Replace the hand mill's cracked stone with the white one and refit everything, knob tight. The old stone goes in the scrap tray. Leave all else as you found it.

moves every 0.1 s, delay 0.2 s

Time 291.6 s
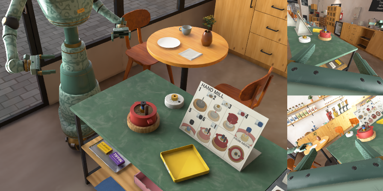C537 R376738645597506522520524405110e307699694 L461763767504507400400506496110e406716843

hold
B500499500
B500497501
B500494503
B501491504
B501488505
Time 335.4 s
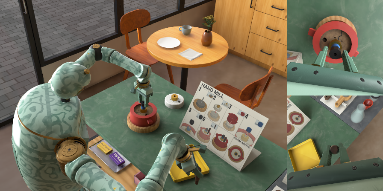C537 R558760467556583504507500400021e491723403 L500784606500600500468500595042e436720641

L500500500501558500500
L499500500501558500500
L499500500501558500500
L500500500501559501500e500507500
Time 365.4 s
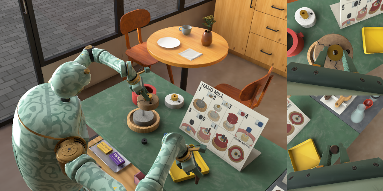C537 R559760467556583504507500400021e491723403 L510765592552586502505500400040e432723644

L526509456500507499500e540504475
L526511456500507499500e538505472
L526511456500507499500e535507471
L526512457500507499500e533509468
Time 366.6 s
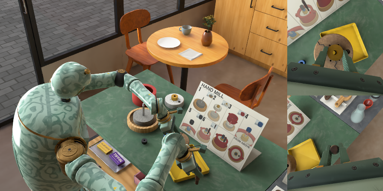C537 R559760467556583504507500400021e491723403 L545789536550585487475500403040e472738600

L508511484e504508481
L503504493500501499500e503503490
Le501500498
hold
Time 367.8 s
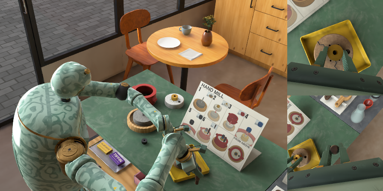C537 R559760467555583504507500400021e491723403 L550805527551585484470500404040e474747589

hold
hold
L498496500500500500500
hold
hold
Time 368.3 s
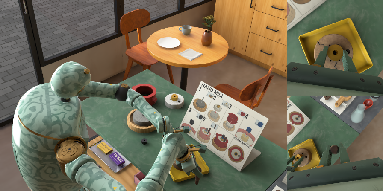C537 R559760467555583504507500400021e491723403 L550806527550585484471500404040e474748589

hold
L498495500500500500500
hold
hold
hold
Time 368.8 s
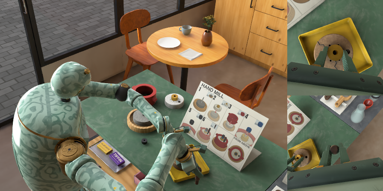C537 R559760467555583504507500400021e491723403 L550806527549585484471500404040e474747589

L499499500500500499520
hold
hold
hold
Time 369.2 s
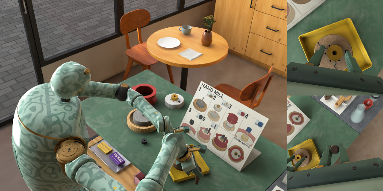C537 R558760467556583504507500400021e491723403 L550805527550585484471500404060e474747589

L500498500
L500487500501500498500
L500475501
L500466507500498499500
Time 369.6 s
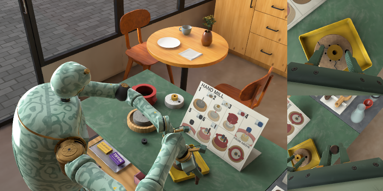C537 R558760467556583504507500400021e491723403 L550802527552584485470501404060e474746590

L499462516500496500500
L499463530500492500500
L500467542500489500500
L500472548499488500500
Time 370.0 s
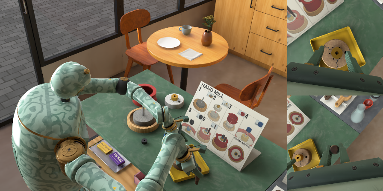C537 R558760467556583504507500400021e491723403 L550786537553584490479501402060e474738596

L500476551500488500500
L500481552500487500500
L500483553500486500500
L500485554500486500500
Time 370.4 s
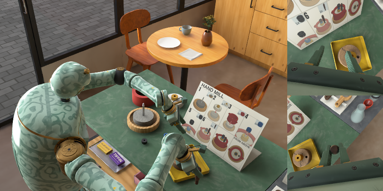C537 R558760467556583504507500400021e491723403 L551777560555584500498501400060e469732609

L500487555500487500500e486489522
L499489555500487500500
L499490555500486500500
L499493555500486500500
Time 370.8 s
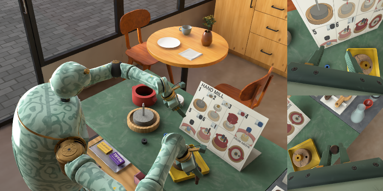C537 R558760467556583504507500400021e491723403 L552771584554584511518501402060e463728619

L499495556500486499500
L499497555500486499500
L498500555500486500500
L498503555500487500500
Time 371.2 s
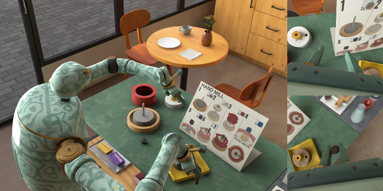C537 R558760467556583504507500400021e491723403 L552770608551583522539500408060e458727625

L499506555501487499500
L499510553501486499500
L498515551500487499500e499504502
L499522549500488499500
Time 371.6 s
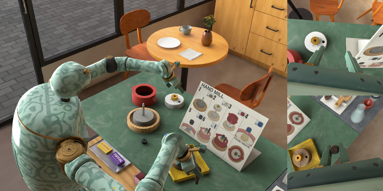C537 R558760467556583504507500400021e491723403 L552774632546583532557500418060e455729628

L499528544500489500500
L499536534500491500500
L499539524501494499500
L500534513501497499500
